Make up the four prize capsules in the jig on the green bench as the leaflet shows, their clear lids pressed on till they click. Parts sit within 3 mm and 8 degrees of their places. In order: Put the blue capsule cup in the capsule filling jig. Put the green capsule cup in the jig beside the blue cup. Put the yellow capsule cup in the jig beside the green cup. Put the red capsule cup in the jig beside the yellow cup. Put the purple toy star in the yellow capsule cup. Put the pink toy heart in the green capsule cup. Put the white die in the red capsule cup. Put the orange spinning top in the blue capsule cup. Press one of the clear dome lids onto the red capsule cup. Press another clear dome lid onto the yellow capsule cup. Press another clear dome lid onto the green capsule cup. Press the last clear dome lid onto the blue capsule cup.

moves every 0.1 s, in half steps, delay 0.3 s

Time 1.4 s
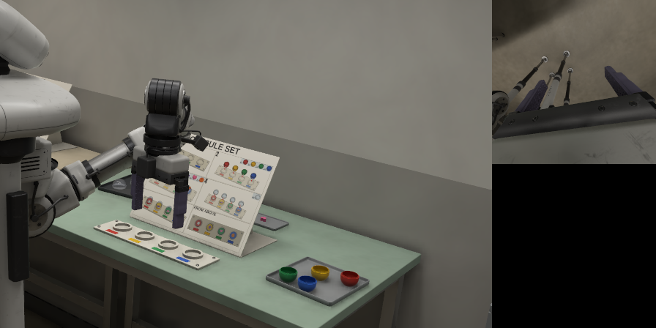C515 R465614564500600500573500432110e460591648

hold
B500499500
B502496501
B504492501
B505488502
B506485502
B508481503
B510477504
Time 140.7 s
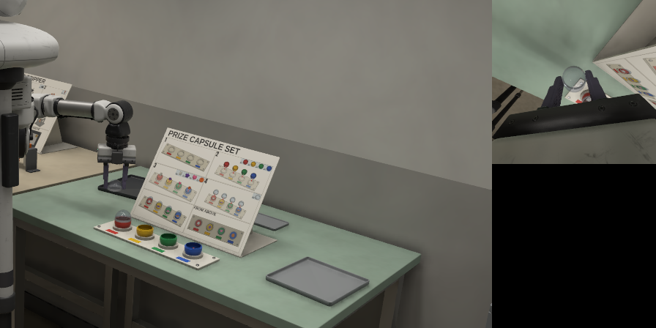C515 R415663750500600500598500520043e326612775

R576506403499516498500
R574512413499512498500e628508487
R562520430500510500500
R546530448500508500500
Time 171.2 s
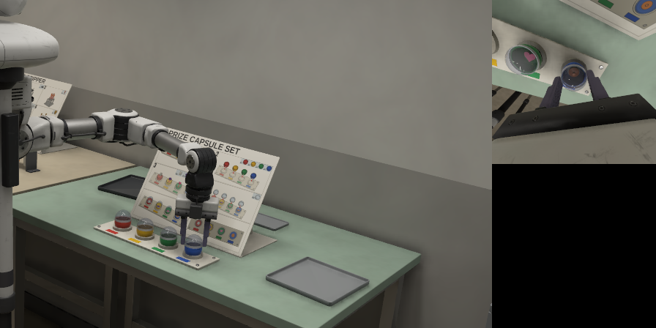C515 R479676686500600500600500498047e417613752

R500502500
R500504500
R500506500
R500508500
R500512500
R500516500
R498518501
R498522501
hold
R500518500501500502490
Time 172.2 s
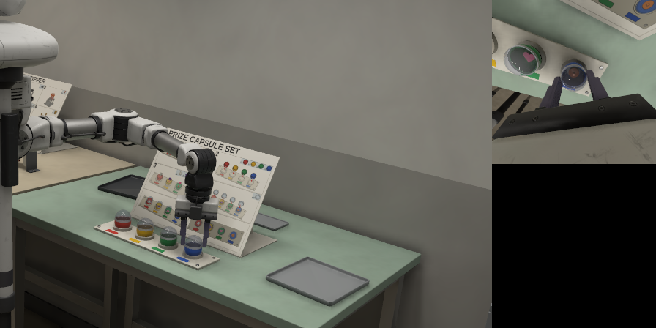C515 R479676686500600500600500498048e417614752

hold
hold
hold
hold
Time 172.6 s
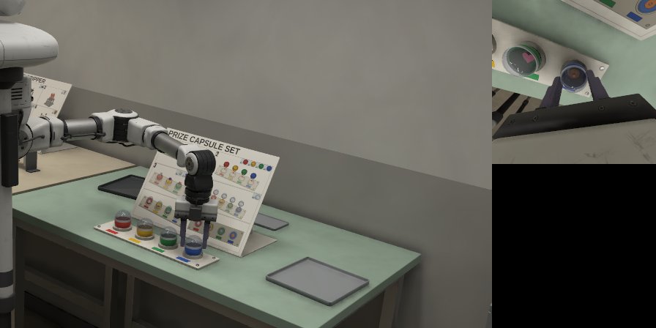C515 R479677686500600500600500498047e417614752

hold
hold
R500516500
R500518500
hold
hold
R500520500
R500522500
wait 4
R500510500
R500504500498500501513
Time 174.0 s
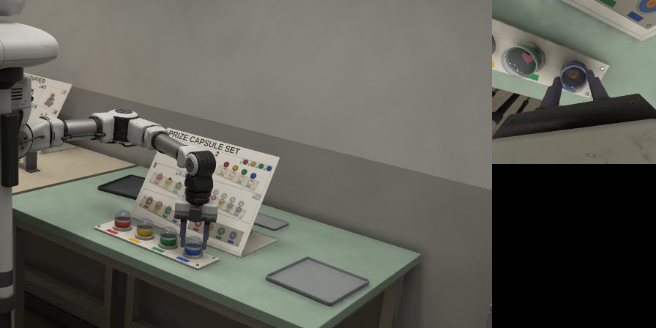C515 R479677686500600500600500498047e417614752

R500502500
hold
hold
R500498500
R500484500
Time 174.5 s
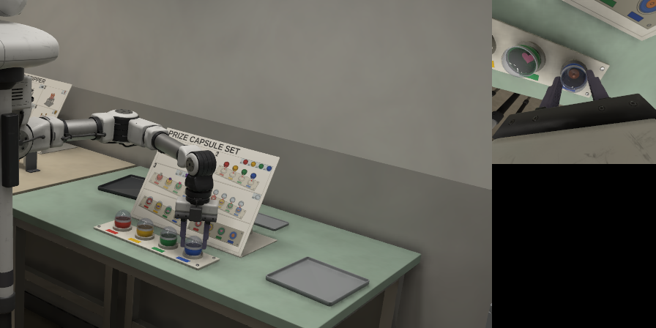C515 R479677686500600500600500498055e417614752

R500466500
R497446500
R494430499500500500540
R490414500500500500540e494464502
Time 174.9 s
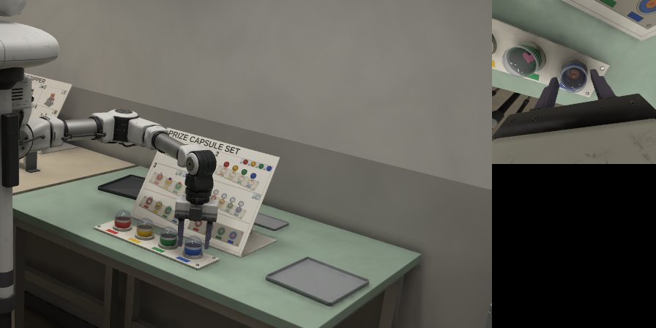C515 R479675686500600500600500498060e417612752

R482410499500500500540
R466430499500500500540
R453458502501500502536
R454482501
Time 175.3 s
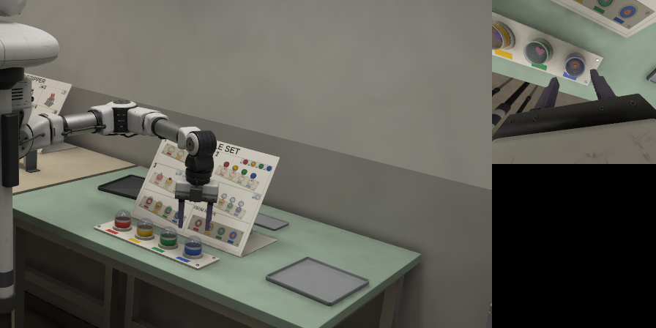C515 R478661686500600500600500498060e416606753

R464496500
R479500499
R493500501
hold
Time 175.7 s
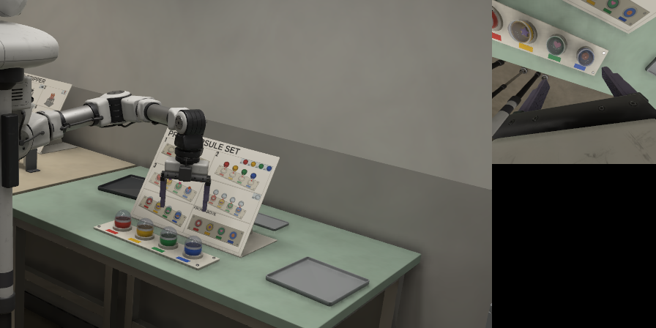C515 R469651686500600500600500498100e411601756

hold
hold
hold
hold
